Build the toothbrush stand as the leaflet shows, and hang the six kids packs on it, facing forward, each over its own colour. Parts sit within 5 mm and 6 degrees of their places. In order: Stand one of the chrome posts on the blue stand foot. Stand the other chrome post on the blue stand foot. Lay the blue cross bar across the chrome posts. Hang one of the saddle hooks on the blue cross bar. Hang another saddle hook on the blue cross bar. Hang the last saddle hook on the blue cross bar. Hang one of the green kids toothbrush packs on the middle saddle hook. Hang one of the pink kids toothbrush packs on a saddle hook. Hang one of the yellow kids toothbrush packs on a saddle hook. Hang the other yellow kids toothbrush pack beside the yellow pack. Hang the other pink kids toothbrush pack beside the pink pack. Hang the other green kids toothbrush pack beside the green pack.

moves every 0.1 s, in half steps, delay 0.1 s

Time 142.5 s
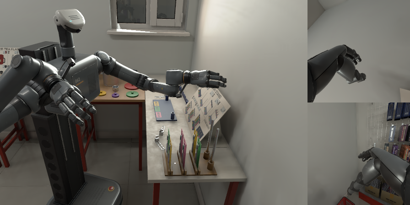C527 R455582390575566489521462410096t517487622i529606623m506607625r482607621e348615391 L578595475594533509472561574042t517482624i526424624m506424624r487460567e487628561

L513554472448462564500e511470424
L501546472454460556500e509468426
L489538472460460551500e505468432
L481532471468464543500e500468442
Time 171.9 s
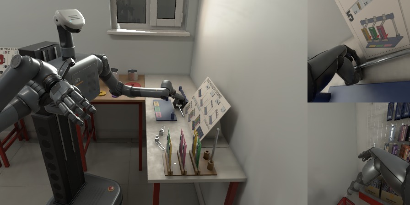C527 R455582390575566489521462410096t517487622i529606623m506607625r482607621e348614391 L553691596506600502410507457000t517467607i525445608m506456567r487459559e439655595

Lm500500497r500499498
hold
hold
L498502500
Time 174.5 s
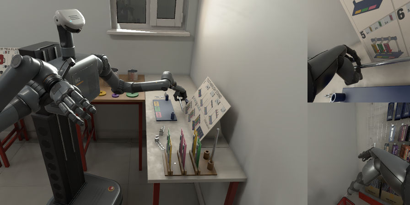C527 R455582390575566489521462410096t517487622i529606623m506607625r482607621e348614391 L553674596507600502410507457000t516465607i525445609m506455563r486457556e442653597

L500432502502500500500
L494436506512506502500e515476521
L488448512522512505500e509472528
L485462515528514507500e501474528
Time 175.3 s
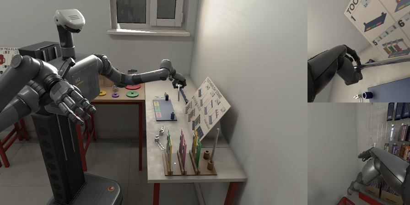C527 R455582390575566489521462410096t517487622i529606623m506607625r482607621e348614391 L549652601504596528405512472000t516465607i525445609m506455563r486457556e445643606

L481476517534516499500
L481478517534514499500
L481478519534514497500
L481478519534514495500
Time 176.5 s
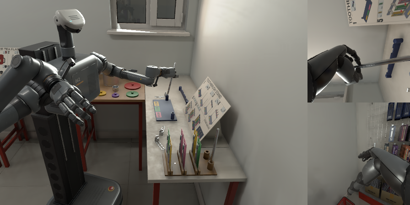C527 R455582390575566489521462410096t517487622i529606623m506607625r482607621e348615391 L537636616529547583406529517000t516465607i525445609m506455563r486457556e421630621

L481482523531508483500e454490504
L483496519525508485500i499508495
L485514515520506489500
L492526510512504492500
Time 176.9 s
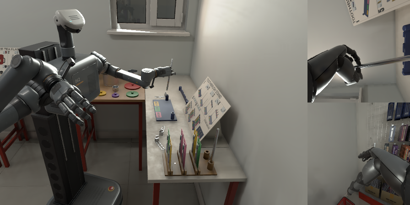C527 R455582390575566489521462410096t517487622i529606623m506607625r482607621e348614391 L533632621539524589411534530000t516465607i525445609m506455563r486457556e411628622

L498530504
L500520500
hold
hold
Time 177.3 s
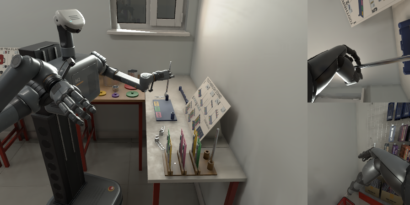C527 R455582390575566489521462410096t517487622i529606623m506607625r482607621e348615391 L532637622542518589413535534000t516465607i525445609m506455563r486457556e408629621

hold
hold
L502512502504500498500
L502524502508500496500
L500528502
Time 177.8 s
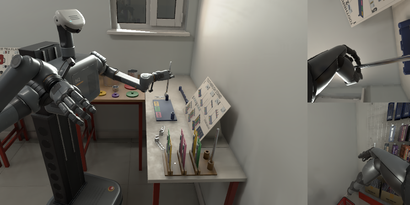C527 R455582390575566489521462410096t517487622i529606623m506607625r482607621e348615391 L532638622542516589413535534000t516465607i525445609m506455563r486457556e408630621

L500524500502500498500
L500524500
L500520500
L500512500
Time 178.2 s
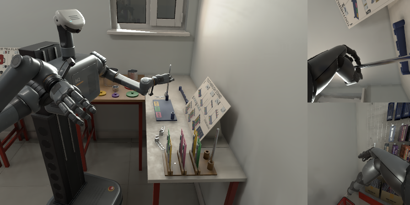C527 R455582390575566489521462410096t517487622i529606623m506607625r482607621e348615391 L532643622542513590413535535000t516465607i525445609m506455563r486457556e409632619

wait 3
L500506500
Lt504494498
hold
L502504502
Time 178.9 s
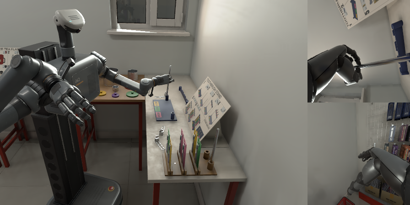C527 R455582390575566489521462410096t517487622i529606623m506607625r482607621e348615391 L532644622542513590413536535000t516465607i525445609m506455563r486457556e409633619

L502504500
L500502500
L496500500
hold
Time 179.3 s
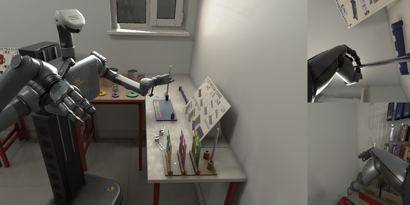C527 R455582390575566489521462410096t517487622i529606623m506607625r482607621e348615391 L532644622542513590413535535000t516465607i525445609m506455563r486457556e409633619

L500500502
L502500504
hold
L502504500
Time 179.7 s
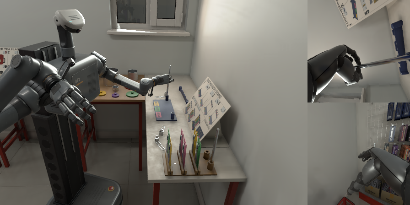C527 R455582390575566489521462410096t517487622i529606623m506607625r482607621e348615391 L532644622542513590413535535000t516465607i525445609m506455563r486457556e408633619

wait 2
L498506500
L500504500
L504502502
L504502500
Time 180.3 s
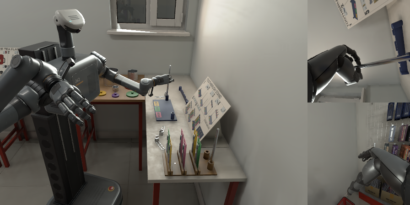C527 R455582390575566489521462410096t517487622i529606623m506607625r482607621e348615391 L532644622542513590413535535000t516465607i525445609m506455563r486457556e408633619

L504500498
L502498496
L500502498
L498504500
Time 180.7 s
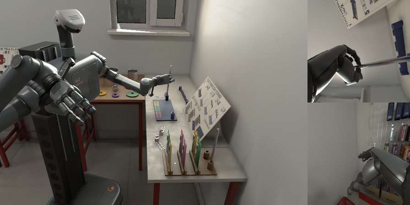C527 R455582390575566489521462410096t517487622i529606623m506607625r482607621e348615391 L533644622542513590413535535000t516465607i525445609m506455563r486457556e409633619

hold
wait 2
L500502500
L500502498
hold
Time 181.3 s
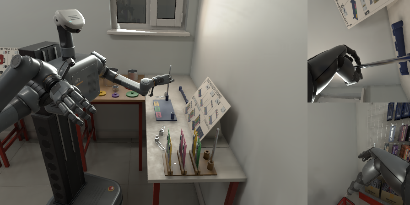C527 R455582390575566489521462410096t517487622i529606623m506607625r482607621e348615391 L532644622542513590413535535000t516465607i525445609m506455563r486457556e409633619

L498500498
L496500500
L498502500
L500504500
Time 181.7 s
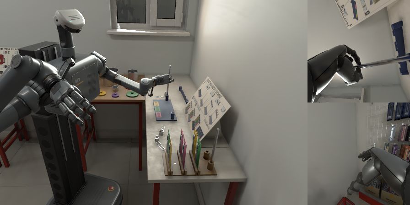C527 R455582390575566489521462410096t517487622i529606623m506607625r482607621e348615391 L532644622542513590413535535000t516465607i525445609m506455563r486457556e408633619

L502506500t503495498i499509494
hold
L502504502
L500502502
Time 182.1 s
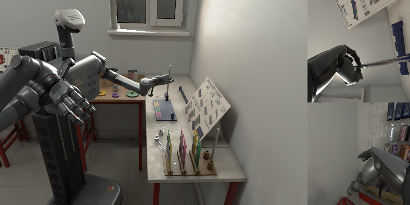C527 R455582390575566489521462410096t517487622i529606623m506607625r482607621e348614391 L532644621542513590413536535000t516466607i525445609m506455563r486457556e409633619

L498502502
L498500502
L498498504
L498500504
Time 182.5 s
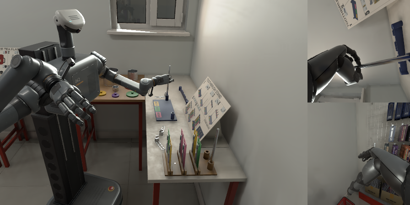C527 R455582390575566489521462410096t517487622i529606623m506607625r482607621e348615391 L532644622542513590413535535000t516466607i525445609m506455563r486457556e408633619

L500502500
L500504500
L500504500
L502506500
hold
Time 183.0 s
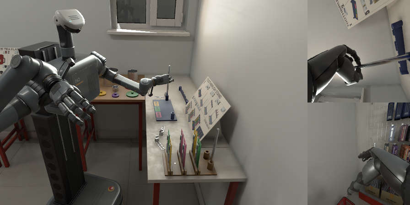C527 R455582390575566489521462410096t517487622i529606623m506607625r482607621e348614391 L531644622542513590413535535000t517466607i525445609m506455563r486457556e408633619

L500502502
L500502504
L502502504
L504498504
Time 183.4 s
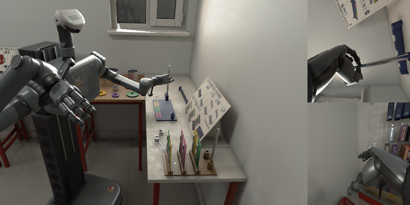C527 R455582390575566489521462410096t517487622i529606623m506607625r482607621e348615391 L532644622542513590413535535000t517466607i525445609m506455563r486457556e408633619

L504500502
L502500500
L502496498
L500496500
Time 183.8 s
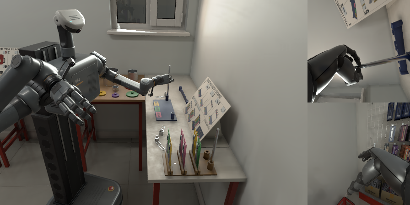C527 R455582390575566489521462410096t517487622i529606623m506607625r482607621e348615391 L532644623542513590413535535000t517466607i525445609m506455563r486457556e408633619

L500500500
L500506500
L500508500
L500510500
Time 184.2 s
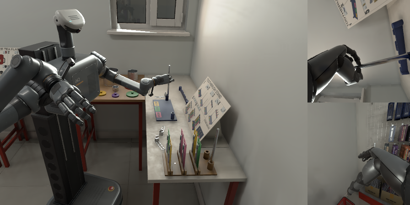C527 R455582390575566489521462410096t517487622i529606623m506607625r482607621e348614391 L532644623542513590413536535000t517466607i525445609m506455563r486457556e408633619

L500508502
L504506502
L504504502
hold
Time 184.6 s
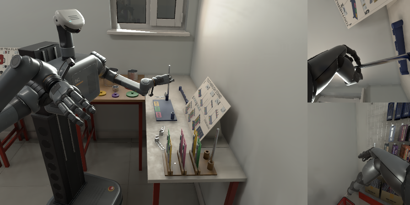C527 R455582390575566489521462410096t517487622i529606623m506607625r482607621e348615391 L532644623542513590413536535000t517466607i525445609m506455563r486457556e409634619

L500506500
hold
L500508502
L500508502
L502506500
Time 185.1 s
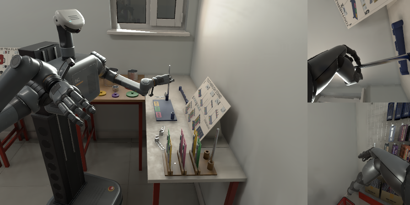C527 R455582390575566489521462410096t517487622i529606623m506607625r482607621e348615391 L532644622542513590413536535000t516466607i525445609m506455563r486457556e409634619

L504504500
L502506502
hold
L500508502
hold
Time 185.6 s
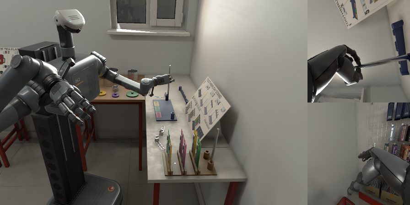C527 R455582390575566489521462410096t517487622i529606623m506607625r482607621e348615391 L533644622542513590413536535000t516466607i525445609m506455563r486457556e409634619

L500506500
L500504498
L502504498
hold
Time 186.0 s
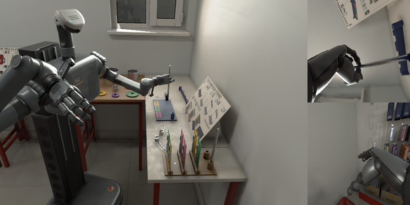C527 R455582390575566489521462410096t517487622i529606623m506607625r482607621e348615391 L533644622542513590413536535000t516466607i525445609m506455563r486457556e409634619

L498502498
hold
L496500498
hold
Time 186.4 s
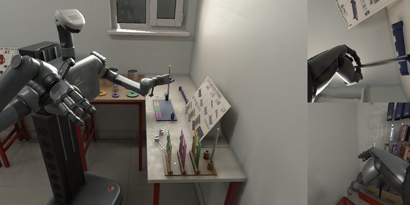C527 R455582390575566489521462410096t517487622i529606623m506607625r482607621e348615391 L533644622542513590413535535000t516466607i525445609m506455563r486457556e409634618

L500502500
L502504500
hold
L500506500
hold
L500504502
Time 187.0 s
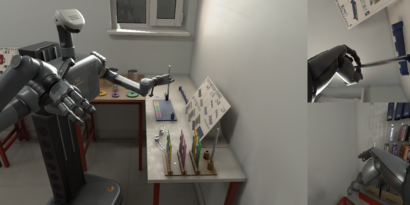C527 R455582390575566489521462410096t517487622i529606623m506607625r482607621e348614391 L532644621542513590413536535000t517466607i525445609m506455563r486457556e409634618

L498502502
hold
L498500500
L498500500
hold
